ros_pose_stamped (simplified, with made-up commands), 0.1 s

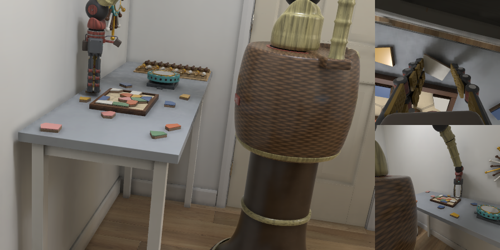R 692 -260 37, 0 0 -100, 2 -100 0, 50. Base. Camera 601 1467 457, -15 -94 -30, -99 13 10
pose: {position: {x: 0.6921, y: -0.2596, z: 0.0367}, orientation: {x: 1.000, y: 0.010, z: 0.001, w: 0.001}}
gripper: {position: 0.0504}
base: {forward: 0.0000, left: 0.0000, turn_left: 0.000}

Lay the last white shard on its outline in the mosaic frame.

pose: {position: {x: 0.6880, y: -0.2556, z: 0.0598}, orientation: {x: 1.000, y: -0.025, z: 0.001, w: 0.000}}
gripper: {position: 0.0472}
base: {forward: 0.0000, left: 0.0002, turn_left: 0.000}
